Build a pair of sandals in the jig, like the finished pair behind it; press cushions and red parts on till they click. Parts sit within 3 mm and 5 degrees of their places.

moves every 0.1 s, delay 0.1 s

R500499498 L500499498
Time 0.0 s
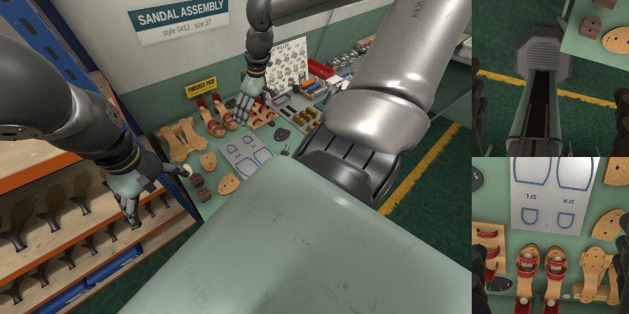C555 R517600376499600499432499427126t500425645i523574647m500574647r477574647e577499341 L455590287500600499568501573126t500576645i523426647m500426647r477426647e403495237 E452556

B500498500
B500492502
B501484504
B502476505
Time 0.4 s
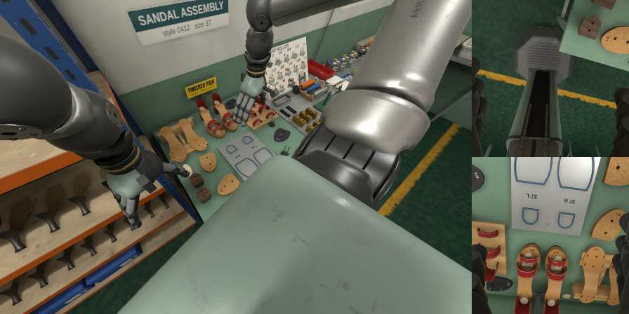C555 R517599376500600500432499427126t500425645i523574647m500574647r477574647e578500341 L455590288500600499568501573126t500576645i523426647m500426647r477426647e403495238 E452556

L503500502 B502468506
B503461508
B503455510
B504451511
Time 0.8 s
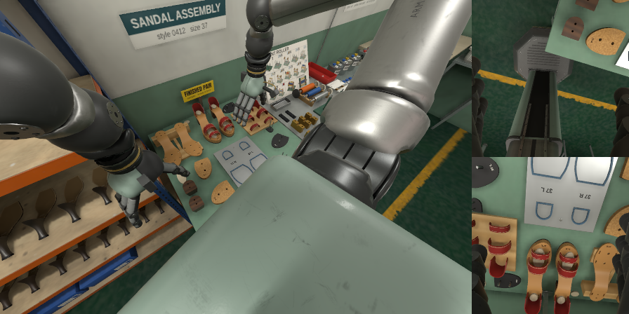C555 R517600376499600499432499427126t500425645i523574647m500574647r477574647e576500339 L455590288500600499568501573126t500576645i523426647m500426647r477426647e402495237 E452556

B504447512
B504443512
B504441512
B504439513
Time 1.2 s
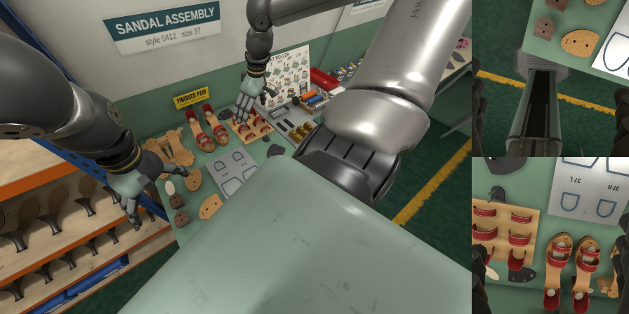C555 R517600376499600499432499427126t500425645i523574647m500574647r477574647e576500338 L455590288500600499568501573126t500576645i523426647m500426647r477426647e402495236 E452556

B504438513
B504440513
B505443512
B504445512
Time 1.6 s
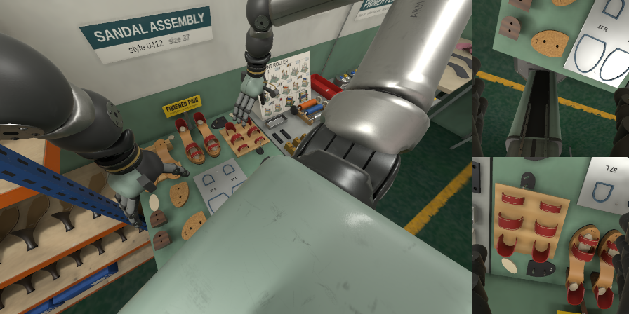C555 R516600376499600499432499427126t500425645i523574647m500574647r477574647e575499337 L455590287499600499568501573126t500576645i523426647m500426647r477426647e401495235 E452556

B504448511
B503454510
B503460509
B502466508
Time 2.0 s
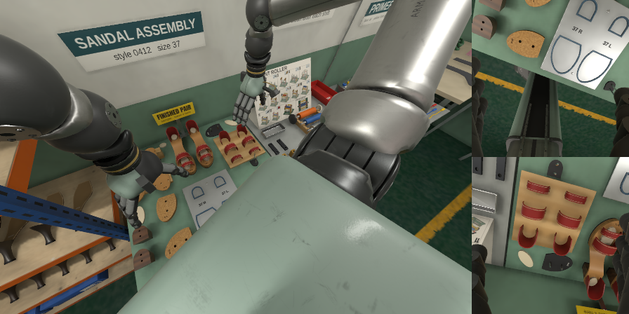C555 R516600375499600499432499427126t500425645i523574647m500574647r477574647e576499338 L455590287500600499568501573126t500576645i523426647m500426647r477426647e401495235 E452556

B502473506
B501481504
B501489502
hold
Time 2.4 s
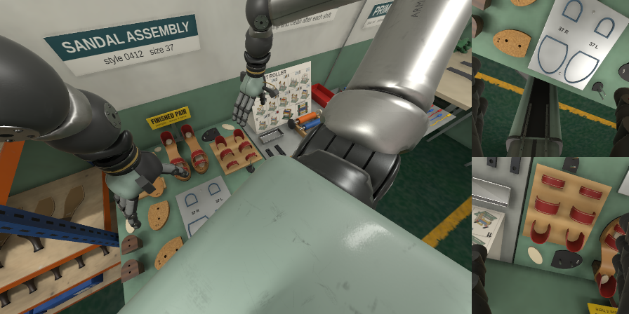C555 R516600375499600499432499427126t500425645i523574647m500574647r477574647e576499339 L455590287500600499568501573126t500576645i523426647m500426647r477426647e402495236 E452556

hold
hold
E512501
E539503
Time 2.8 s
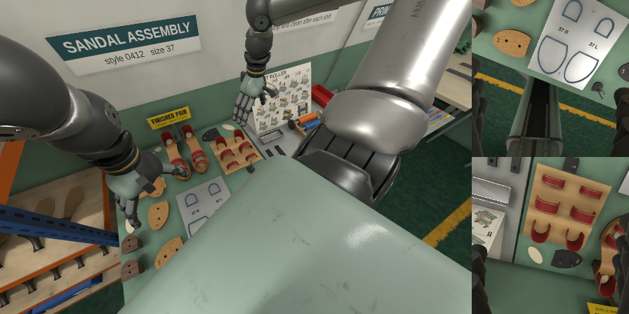C555 R517600376500600499432499427126t500425645i523574647m500574647r477574647e578499341 L455590287500600499569501573126t500576645i523426647m500426647r477426647e403495238 E453556

E570505
E592507
E594507
E574506
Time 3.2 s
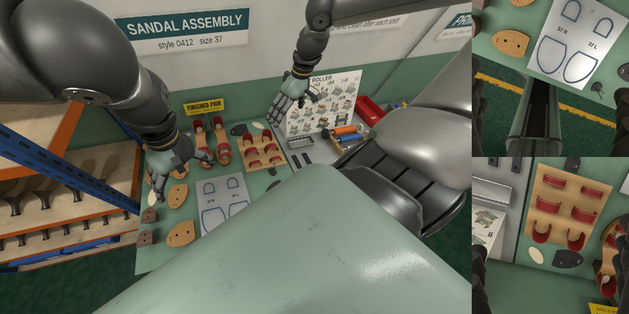C556 R556600366499600499414499449126t500425645i523574647m500574647r477574647e604499314 L472590299499600499587501550126t500576645i523426647m500426647r477426647e408495266 E469557

hold
hold
hold
hold
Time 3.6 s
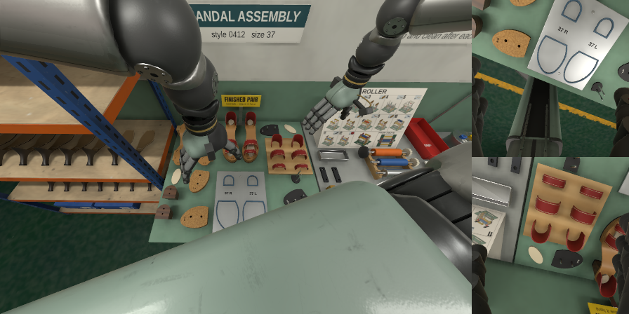C557 R581599352499600500405499467126t500425645i523574647m500574647r477574647e618499293 L485589303499600499595501532126t500576645i523426647m500426647r477426647e416495284 E481558

hold
hold
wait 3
R500499498500501501500
R500498497500502501500
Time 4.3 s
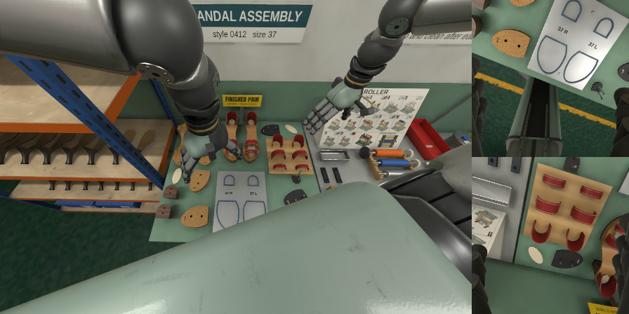C557 R582599352499600500405499468126t500425645i523574647m500574647r477574647e619499292 L486589303499600499595501532126t500576645i523426647m500426647r477426647e416495284 E481558

R500498497500502502500
R500498496500503502500
R501499496501504503500
R501499495501504503500
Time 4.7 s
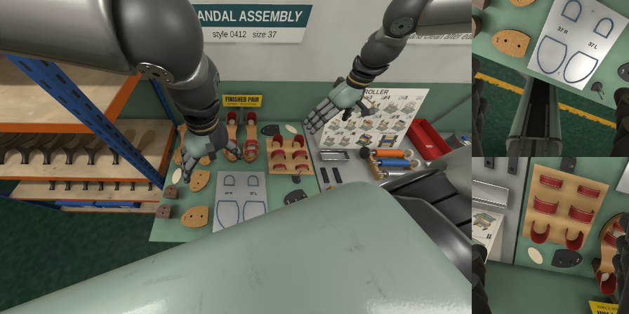C557 R582599351496600499404496471126t500425645i523574647m500574647r477574647e620500291 L486589303499600499595501532126t500576645i523426647m500426647r477426647e416495284 E481558

R500498495500504504500
R499498494500505505500
R498499494500506505500
R497500494499506506500
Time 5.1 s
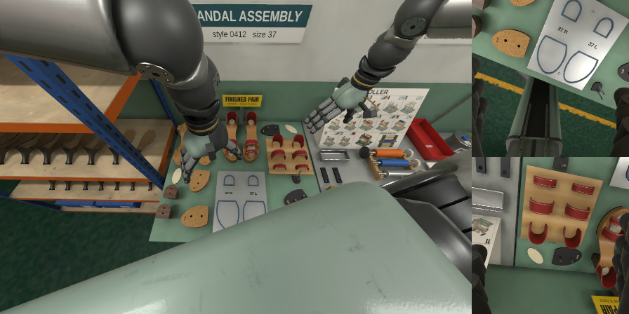C557 R582599350490600501403491478126t500425645i523574647m500574647r477574647e624504287 L486589303499600499595501532126t500576645i523426647m500426647r477426647e416495284 E481558

R495499494499506506500
R494500493499506507500
R492500493499506508500e512518492
R490500493499506508500e512521494
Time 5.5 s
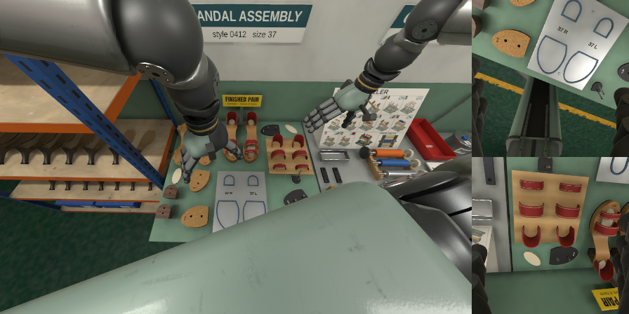C557 R580599348481598500403481487126t500425645i523574647m500574647r477574647e628508283 L486589303499600499595501532126t500576645i523426647m500426647r477426647e416495284 E481558

R488500493498505509500e511522495
R486500494498505509500e510522497
R483500494498505509500e509523498
R480500494498504509500e508524500
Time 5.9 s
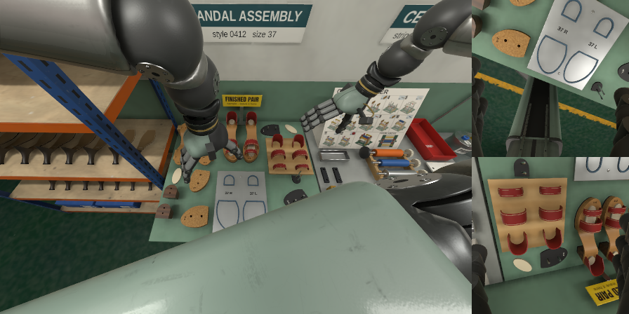C557 R575599346468595500405468495126t500425645i523574647m500574647r477574647e633517280 L486589303499600499595501532126t500576645i523426647m500426647r477426647e416495284 E481558

R478499494497503510500e507526502
R476497494497502510500e505526504
R474497495497501510500e504525506
R471495495496500510500e503526510
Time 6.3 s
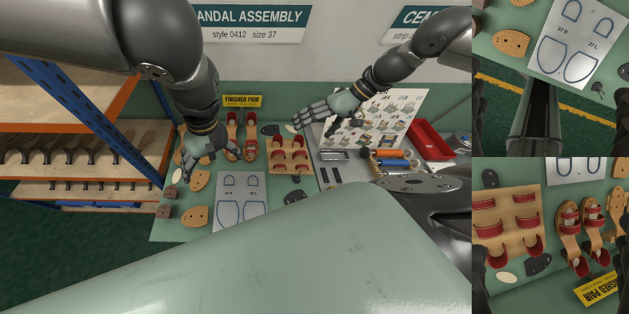C557 R566599344455589498411455501126t500425645i523574647m500574647r477574647e636528280 L486589303499600499595501532126t500576645i523426647m500426647r477426647e416495284 E481558

R469493494496499510500e501526512
R468492494496499509500e499524514
R467491493496498508500e497520516
R466489492496496507500e494518520
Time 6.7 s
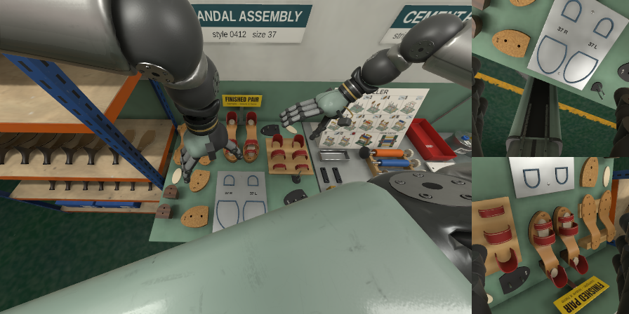C557 R553596342443582493418443504126t500425645i523574647m500574647r477574647e637538284 L486590303499600499595501532126t500576645i523426647m500426647r477426647e416495284 E481558

R466487491497495506500e493516522
R466485491497495505500e491514522
R467485490497495504500e490511522
R469485489497494503500e488507523
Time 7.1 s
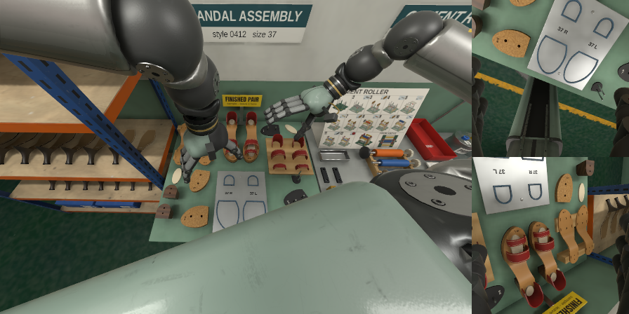C557 R538591339436575485423436502126t500425645i523574647m500574647r477574647e634545293 L486589303499600499595501532126t500576645i523426647m500426647r477426647e416495284 E481558

R470483488497493502500e487501525
R472483487498493500500e486497526
R475483486499493499500e485494523
R477484485499493498500e484490522
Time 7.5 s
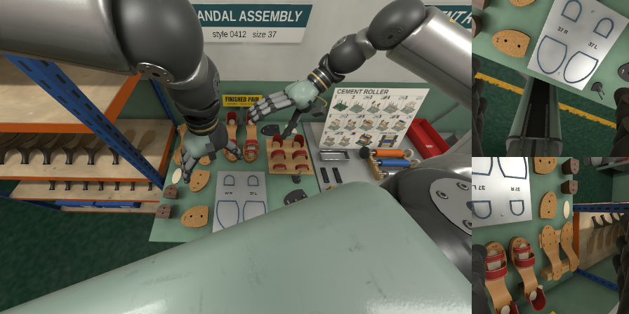C557 R526585334436573476425434497126t500425645i523574647m500574647r477574647e629546303 L486589303499600499595501532126t500576645i523426647m500426647r477426647e416495284 E481558

R479484486499494496500e484485522
R482484486500495495500e482483520
R485485486501495494500e484481518
R488487487502495493500e484476515
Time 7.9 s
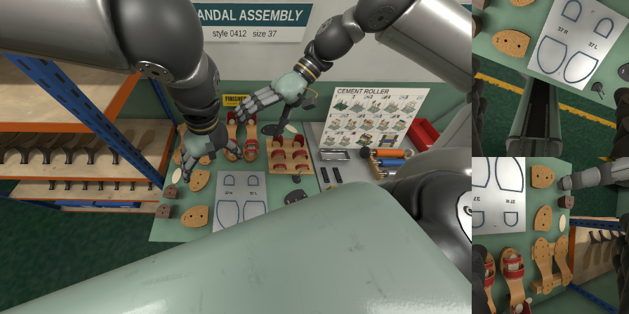C557 R517578328443576469422438491126t500425645i523574647m500574647r477574647e622540312 L486589303499600499595501532126t500576645i523426647m500426647r477426647e417494284 E481558

R490488487502496492500e485473512
R492488488502497492500e484474510
R495489490503498491500e485472507
R498490491503499491500e485470503
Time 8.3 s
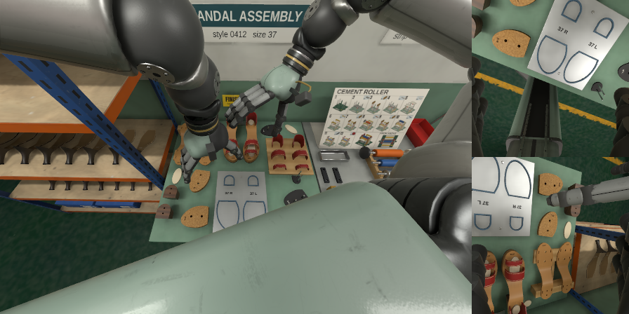C557 R514573323454583469416448485126t500425645i523574647m500574647r477574647e615529317 L486590303499600499595501532126t500576645i523426647m500426647r477426647e417494284 E481558

R500490492504500491500e486470500
R501491493504501490500e486470499
R503491494504502490500e487470497
R504491496505502490500e488471495
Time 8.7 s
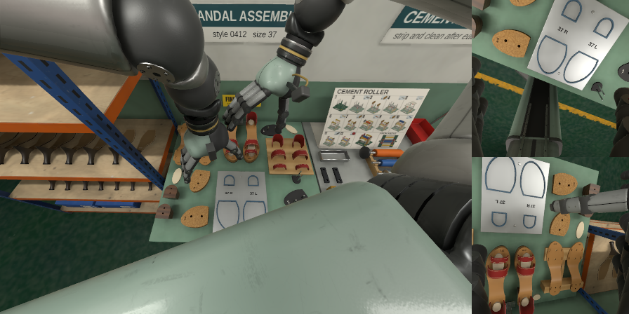C557 R514570321467590473409461482126t500425645i523574647m500574647r477574647e610516318 L486589303499600499595501532126t500576645i523426647m500426647r477426647e417494284 E481558

R505491497505503491500e489472492
R506492497505504491500e491473489
R508491498505504492500e491474488
R508491498505504492500e492476488
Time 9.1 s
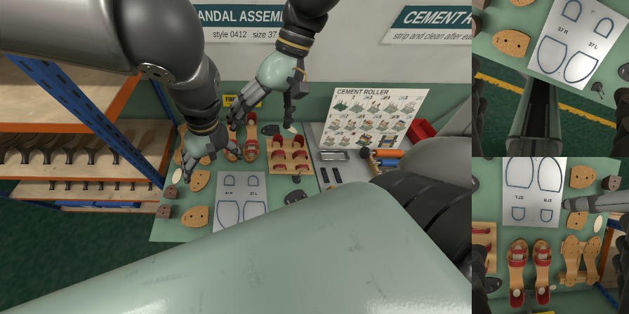C557 R517567320479596481404476485126t500425645i523574647m500574647r477574647e606504314 L486589303499600499595501532126t500576645i523426647m500426647r477426647e417494284 E481558

R508492499505505493500e492478487
R508492499505505493500e492480487
R508492499504505494500e493482487
R507492499504505494500e494483488
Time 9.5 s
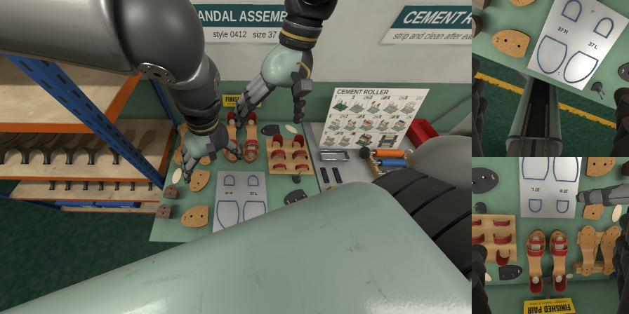C557 R521563320488599489401487490126t500425645i523574647m500574647r477574647e603494308 L486590303499600499595501532126t500576645i523426647m500426647r477426647e417495284 E481558

R507492500504505495500e494485488
R506493500504504496500e495487488
R505494499503504496500e496489490
R505495499503504497500e496490491
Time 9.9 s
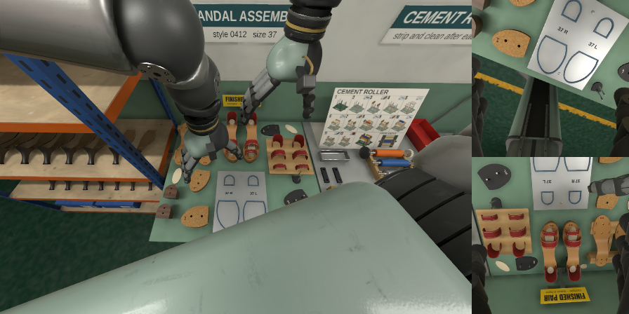C557 R525560321495600496400495497126t500425645i523574647m500574647r477574647e601488302 L486589303499600499595501532126t500576645i523426647m500426647r477426647e417494284 E481558

R504495499502503497500e497492492
R503496498502502498500e497494494
R502497498501502498500e498495496
R502498499501501499500
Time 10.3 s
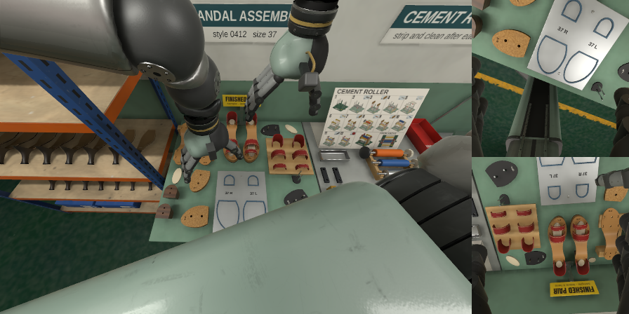C557 R527559321499600499400499502126t500425645i523574647m500574647r477574647e600485298 L486589303499600499595501532126t500576645i523426647m500426647r477426647e417494284 E481558

hold
hold
R499499498
hold
hold
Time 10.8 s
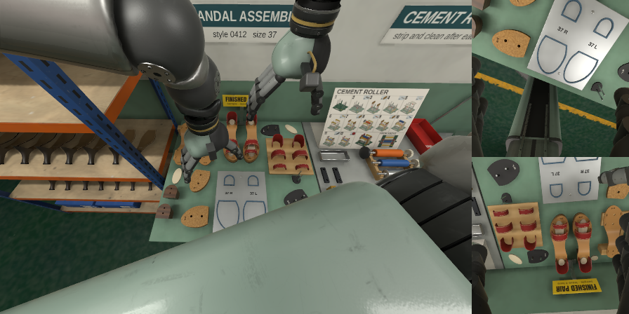C557 R528558321500600500400500503126t500425645i523574647m500574647r477574647e600484298 L486590303499600499595501532126t500576645i523426647m500426647r477426647e417495284 E481558

hold
R499499498
R499498497
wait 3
R502506508t500503500i500497500m500497500r500497500 L497506496500496500500t500497500i500503500m500503500r500503500
